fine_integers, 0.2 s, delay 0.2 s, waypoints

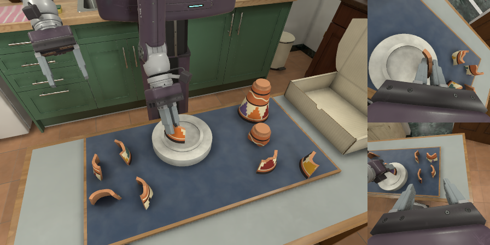R 305 -302 235, 69 22 -70, 30 -95 0, 70. L 414 -51 103, 61 12 -78, 48 -84 25, 13. Camera 824 -108 561, -68 15 -72, 20 98 1
30526,-30242,23472,-27547,-4287,-11681,7008,41380,-5148,10306,27659,8659,10090,1332

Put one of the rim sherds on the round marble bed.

30553,-30200,23476,-27455,-4494,-11696,7008,41184,-5108,8506,27564,8320,9928,0
